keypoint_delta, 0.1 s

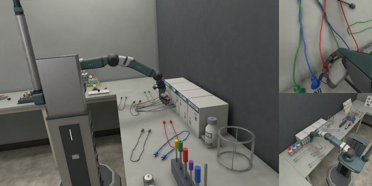R 186 552 1418, 55 69 -47, -26 68 69, 3, tips 18 34 106, 19 57 107, 7 46 62. Base. Camera 588, -2 30 95, 100 8 0

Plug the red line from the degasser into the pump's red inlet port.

R500501501500501502503495496t500509496i501491495m500500500 B500500500
